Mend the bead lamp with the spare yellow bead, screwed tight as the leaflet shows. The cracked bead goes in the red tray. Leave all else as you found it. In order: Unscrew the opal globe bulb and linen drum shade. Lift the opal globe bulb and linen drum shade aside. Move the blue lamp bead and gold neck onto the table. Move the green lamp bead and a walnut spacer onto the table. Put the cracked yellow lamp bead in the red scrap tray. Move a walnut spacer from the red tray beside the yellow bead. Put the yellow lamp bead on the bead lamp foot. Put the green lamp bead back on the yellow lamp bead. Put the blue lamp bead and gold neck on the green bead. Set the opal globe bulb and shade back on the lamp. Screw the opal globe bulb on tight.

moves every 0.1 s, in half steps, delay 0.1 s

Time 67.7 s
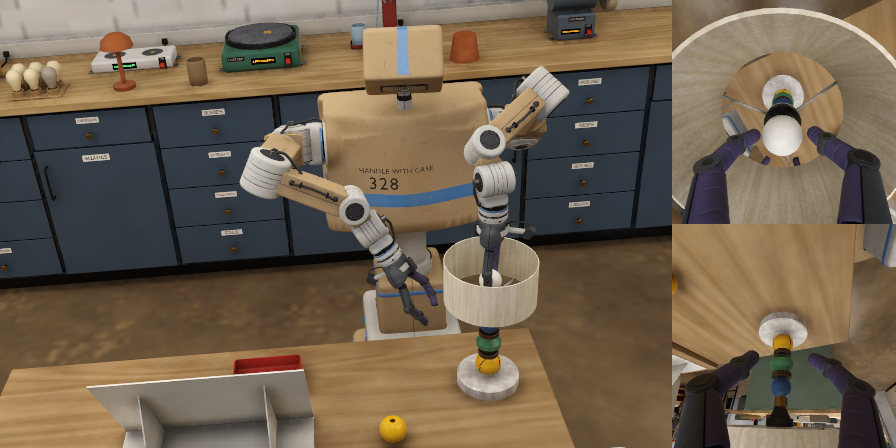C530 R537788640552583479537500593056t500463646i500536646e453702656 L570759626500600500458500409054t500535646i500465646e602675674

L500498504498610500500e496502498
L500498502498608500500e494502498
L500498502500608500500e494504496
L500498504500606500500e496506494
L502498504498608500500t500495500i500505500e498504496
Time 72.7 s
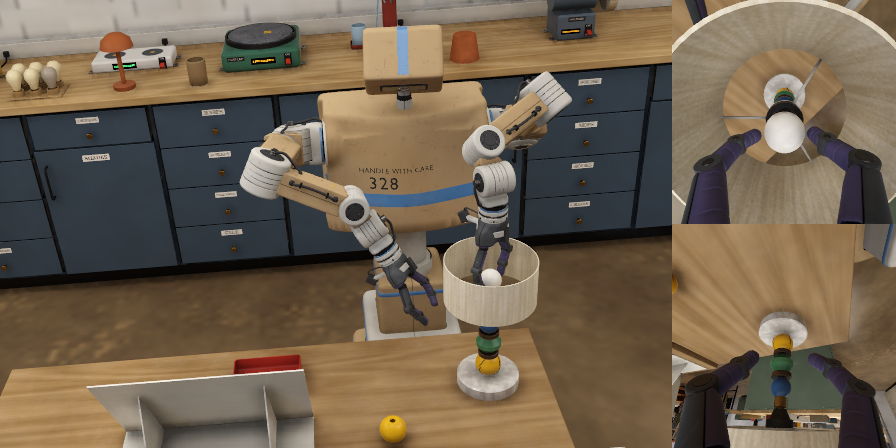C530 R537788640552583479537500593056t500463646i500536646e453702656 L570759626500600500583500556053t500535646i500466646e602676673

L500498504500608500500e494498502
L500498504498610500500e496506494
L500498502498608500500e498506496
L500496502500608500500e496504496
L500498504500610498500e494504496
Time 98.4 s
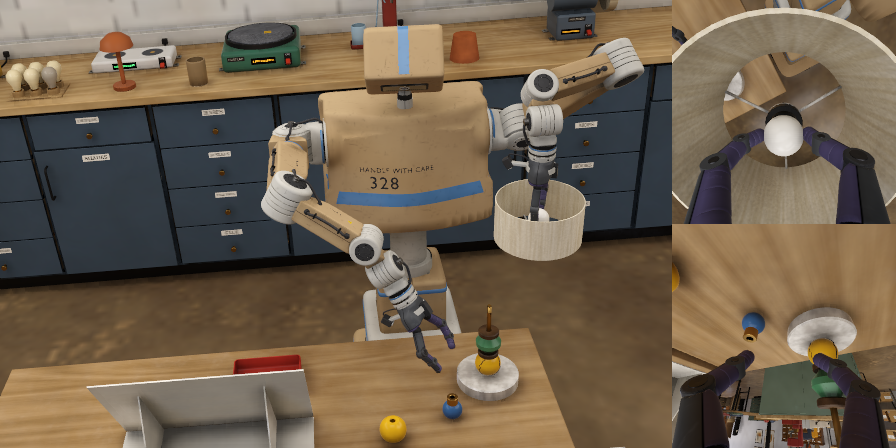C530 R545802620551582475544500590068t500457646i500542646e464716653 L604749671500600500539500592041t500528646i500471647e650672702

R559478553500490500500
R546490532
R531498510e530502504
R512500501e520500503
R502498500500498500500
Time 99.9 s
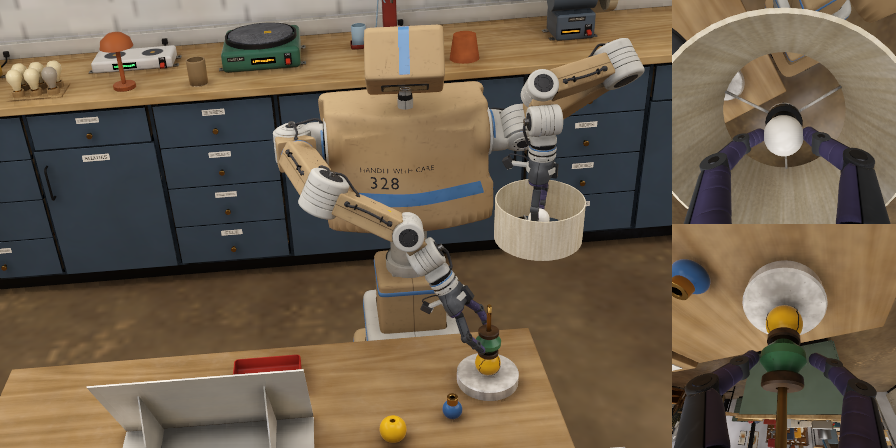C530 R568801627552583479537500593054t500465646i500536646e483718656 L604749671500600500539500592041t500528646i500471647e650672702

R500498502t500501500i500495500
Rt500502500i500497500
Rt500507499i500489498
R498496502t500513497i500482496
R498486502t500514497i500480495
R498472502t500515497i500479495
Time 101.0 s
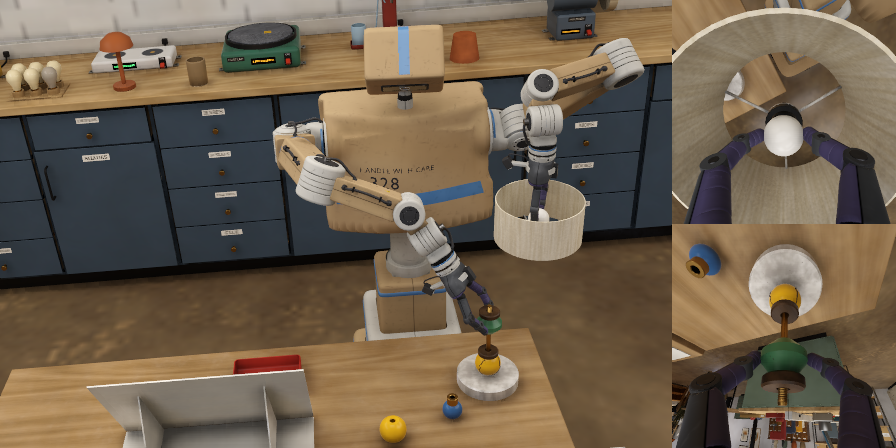C530 R568786627553582479538500593049t500467646i500533646e482709656 L604749671500600500539500592041t500528646i500471647e650672702

R498422502
R498428502
R494432502
R480452501
R464480500
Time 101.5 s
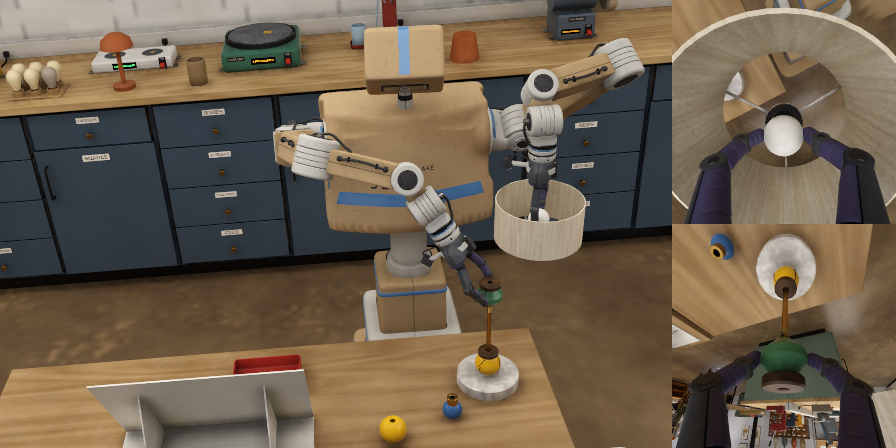C530 R568767627553582479538500593049t500467646i500533646e480696659 L604749671500600500539500592041t500528646i500471647e650672702

R444514499
R430544498
R430562500
R438570501e453538487
R442574501e459544488
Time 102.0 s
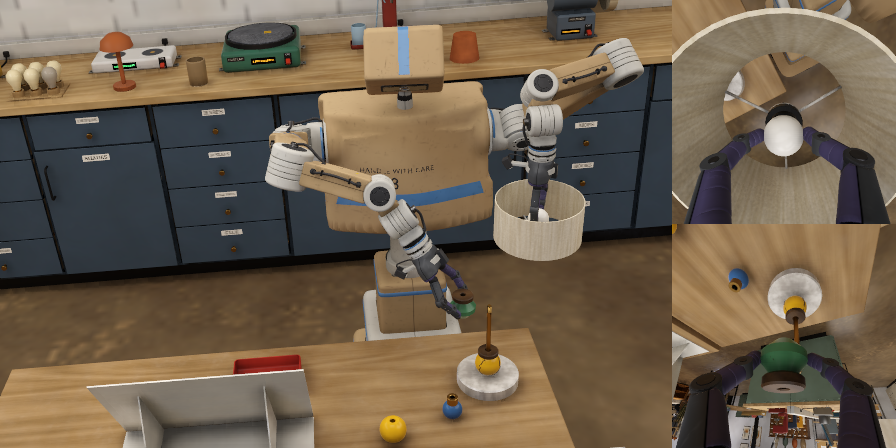C530 R551779626553582479537500593049t500467646i500533646e464701655 L604749671500600500539500592041t500528646i500471647e650672702

R444580501e461548490
R448582499
R452582499
R456582500
R460584500
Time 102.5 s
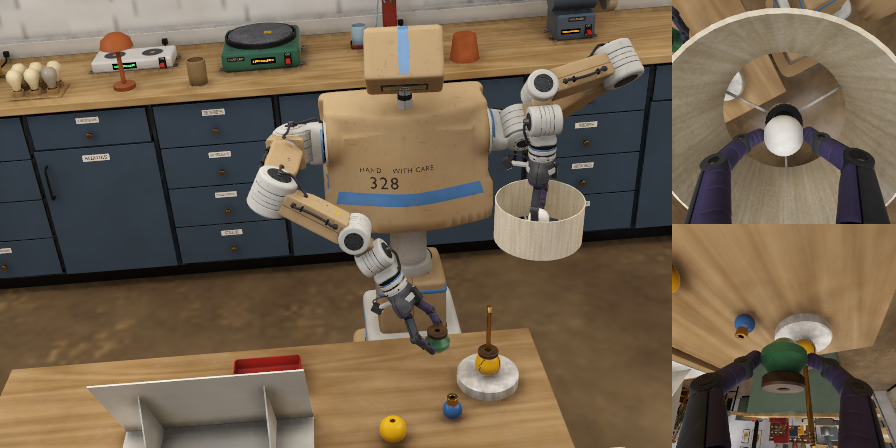C530 R537803625553582479537499593049t500467646i500533646e454716653 L604749671500600500539500592041t500528646i500471647e650672702

R466582502
R474574501e498552502
R484560503
R494540502
R496526502
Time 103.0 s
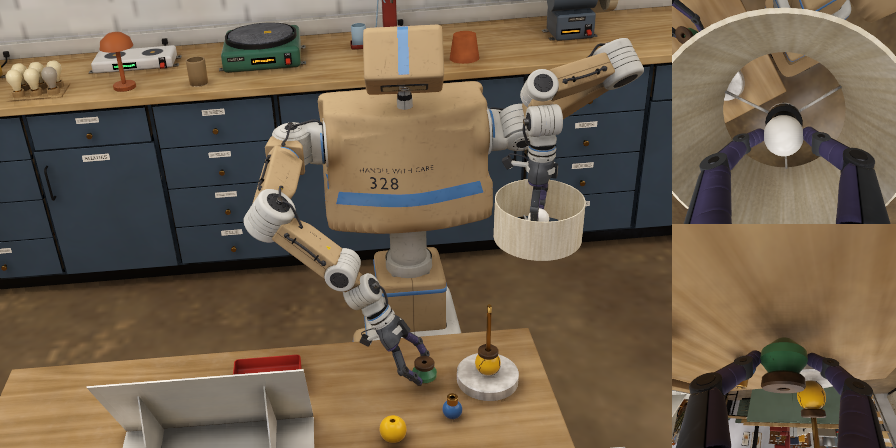C530 R532822625553582479537499593049t500467646i500533646e453729654 L604749671500600500539500592041t500528646i500471647e650672702

R498514502t500511498i500484497
R500506504t500504499i500495499
R498500502t500499500i500501500
Rt500497500i500503500
Rt500495500i500505500
Rt500491500i500508500
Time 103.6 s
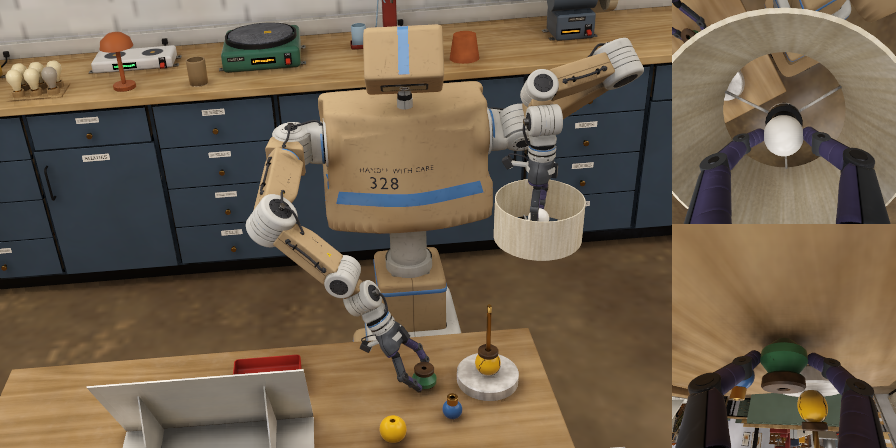C530 R532825625553582479537500593053t500465646i500535647e453731654 L604749671500600500539500592041t500528646i500471647e650672702

Rt500493500i500506500
Rt500496500
Ri500501500
hold
hold
R494490504
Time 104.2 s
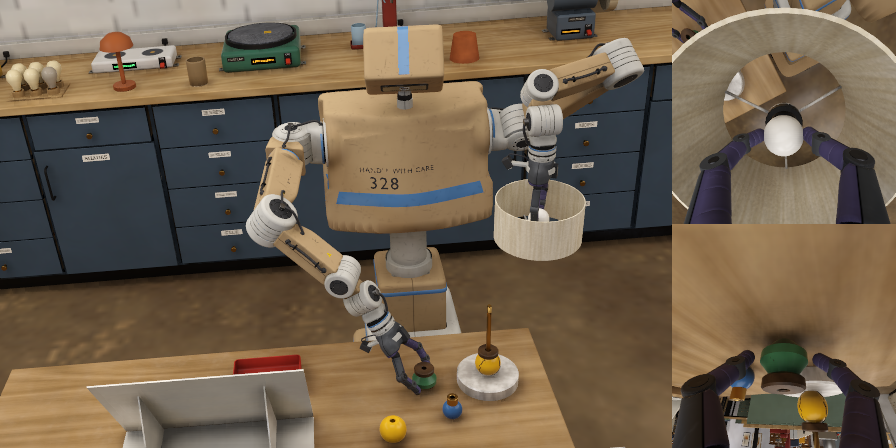C530 R532825625553582479537500593067t500458646i500541647e453731654 L604749671500600500539500592041t500528646i500471647e650672702

R488480507
R478466509
R473452512t500498500i500502500
R485434515
R505422518e496440498
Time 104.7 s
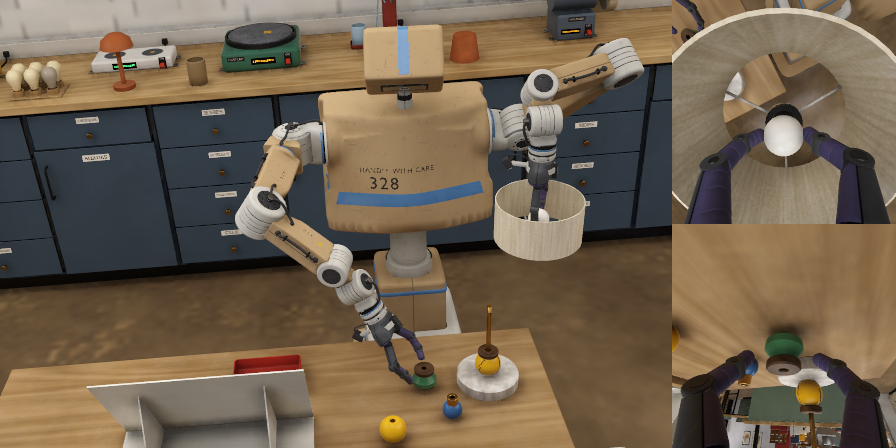C530 R527816627553582479538500593068t500457646i500542647e448726655 L604749671500600500539500592041t500528646i500471647e650672702

R539428518e528450494
R573446516e562468491
R593476511
R595512511
R589532507
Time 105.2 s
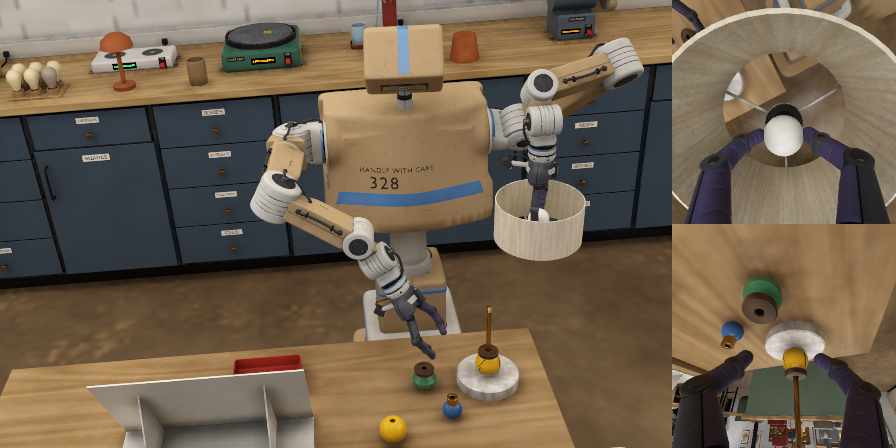C530 R547805631552583479537499593070t500456646i500543647e462718653 L604749671500600500539500592041t500528646i500471647e650672702

R574542504
R554534501
R532518498
R512506497
R502500500
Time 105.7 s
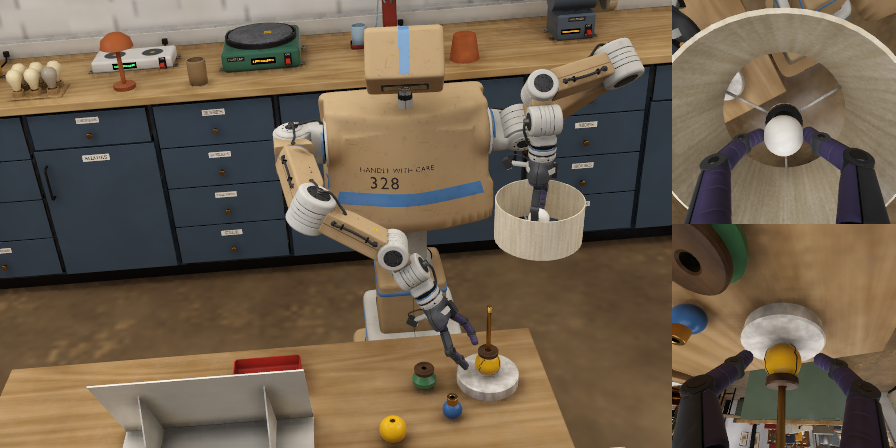C530 R560813631553583480537499593070t500456646i500543647e475725654 L604749671500600500539500592041t500528646i500471647e650672702

hold
hold
hold
R510502497
R524508491t500505500i500495500
R529510488
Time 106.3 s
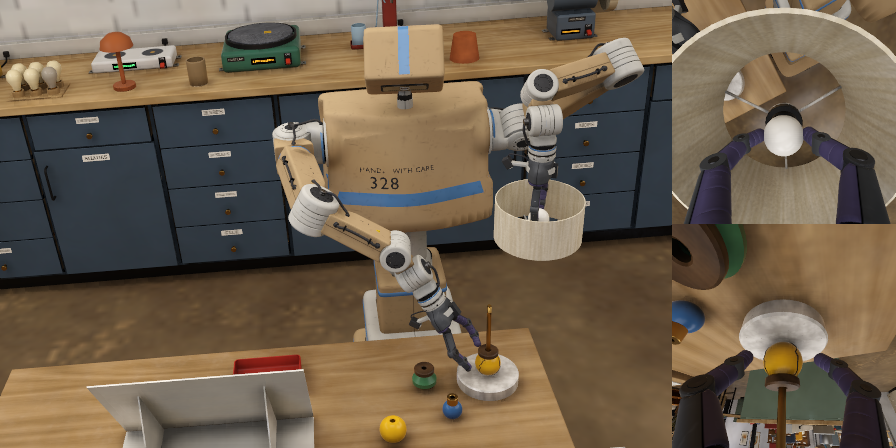C530 R562814630553582479537499593070t500456646i500543647e477726654 L604749671500600500539500592041t500528646i500471647e650672702

R528508490t500505500i500495500
R522506493498500500500t500505500i500495500
R516504495t500505500i500495500
R508500498t500505500i500495500
Rt500505500i500495500
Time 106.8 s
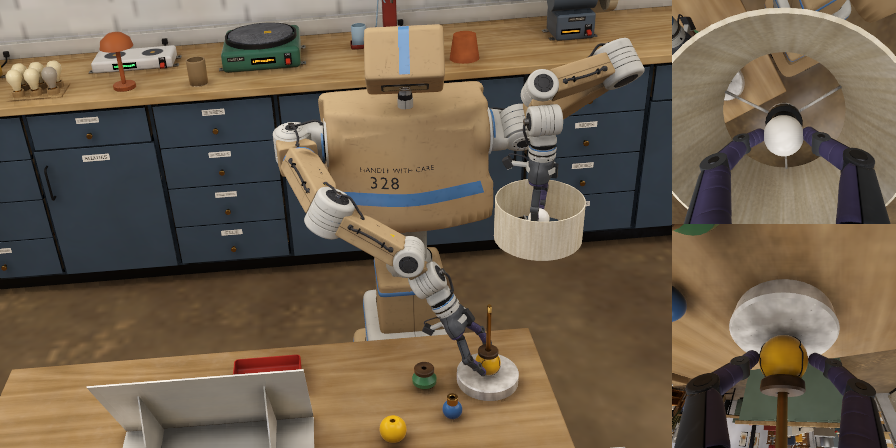C530 R568816627552583479537500593055t500464646i500536647e485730657 L604749671500600500539500592041t500528646i500471647e650672702

Rt500502500
Rt500507499i500488498
R500494502t500512497i500481495
R498482502t500514497i500479495
R498464502t500515497i500479495
R498442502e498458494
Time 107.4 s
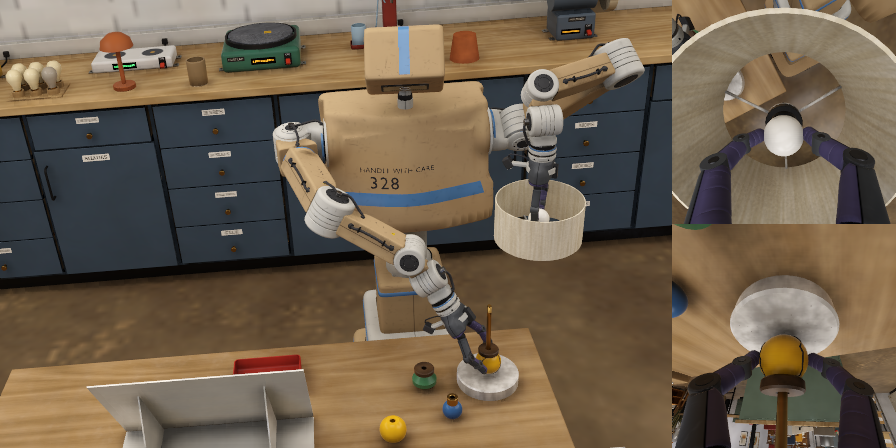C530 R569813627552582479537500593051t500466646i500534646e485728656 L604749671500600500539500592041t500528646i500471647e650672702

R498422502e494444494
R498410502e490438497
R498410502
R498412502
R498410502
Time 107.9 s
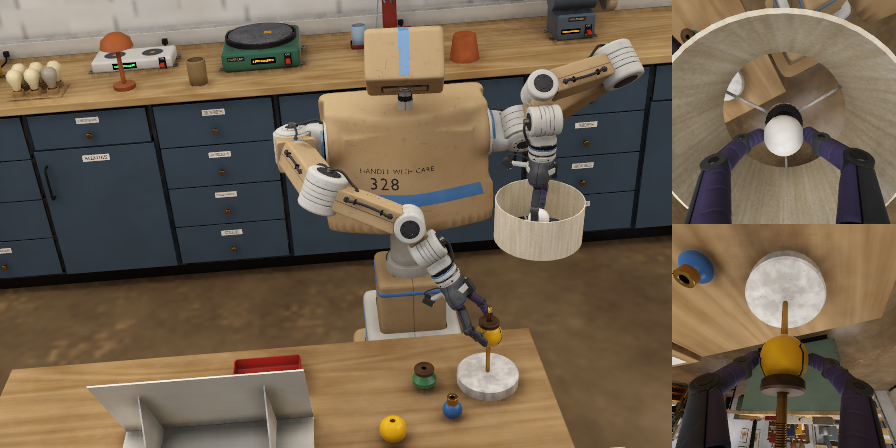C530 R569791627553582479537500593051t500466646i500534646e482712656 L604749671500600500539500592041t500528646i500471647e650672702

R498412502
R498410502
R498412502
R494420502
R474444503e480464505
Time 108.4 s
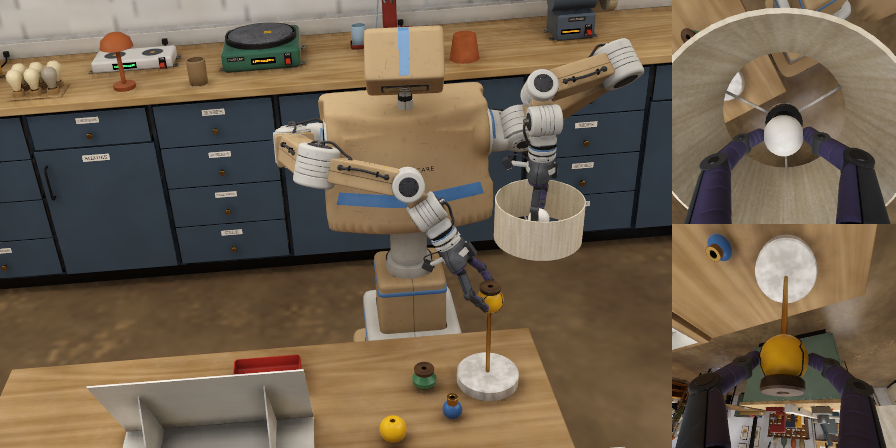C530 R569770627553582479537500593051t500466646i500534646e480701658 L604749671500600500539500592041t500528646i500471647e649672702

R452474505500504500500e460476498
R424502506500510500500e435494491
R404524507500518500500e421510488
R402530509502526500500e425512492
R408532509502532500500e438510497
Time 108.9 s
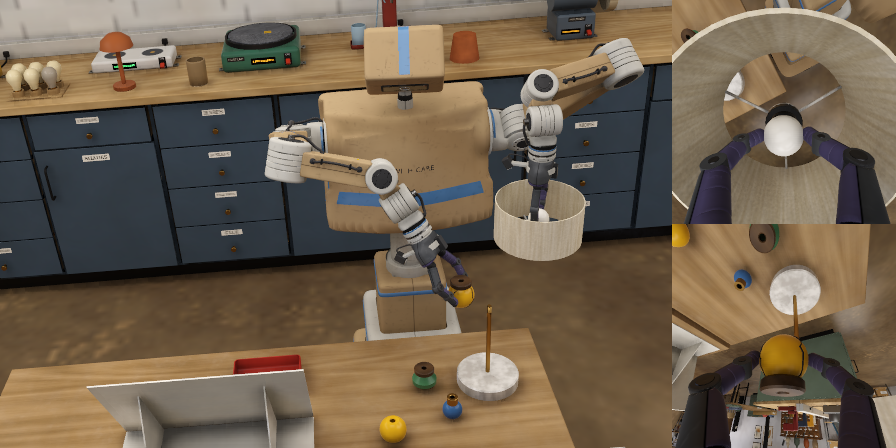C530 R550769628550582473547500588051t500466646i500534646e465696657 L604749671500600500539500592041t500528646i500471647e649672702

R412532509500536500500e448508501
R414530509500536500500e456508502
R414528509500538500500
R414530509500538502500
R412530509502538502500
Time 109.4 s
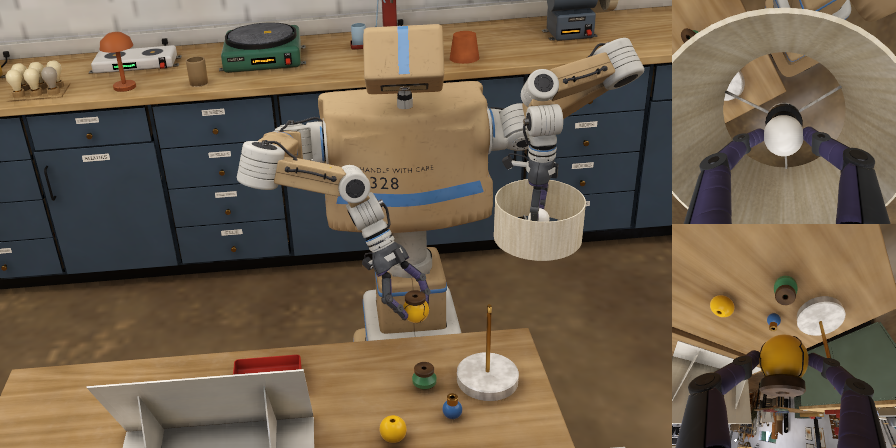C530 R526778629538582458574500567051t500466646i500534646e451698657 L604749671500600500539500592041t500528646i500471647e650672702

R414528509502538500500
R414528509500538500500e478508503
R414528509500538502500e484504503
R414526509500538502500e484506503
R414526509500538500500e484508503
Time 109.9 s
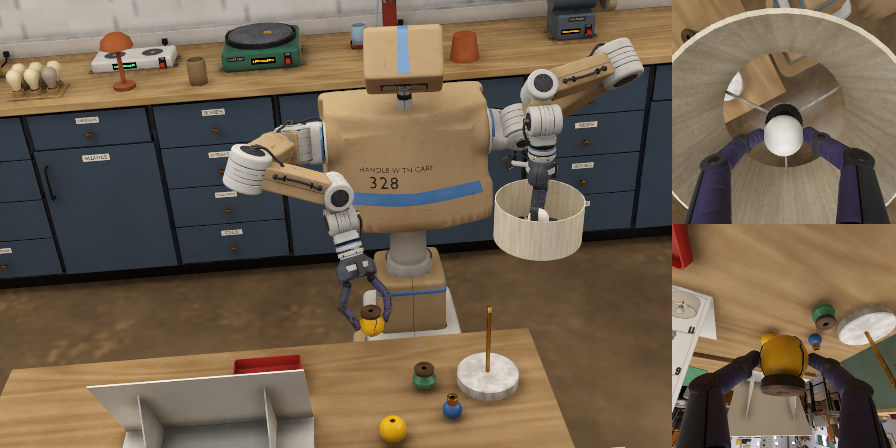C530 R502787631521583447593499536051t500466646i500534646e443701658 L604749671500600500539500592041t500528646i500471647e650672702

R416524509500538500500e482508503
R414524507500538502500e482508503 Lt500484496i500528490
R412524507500538502500
R412524507500538502500
R416524507500538502500
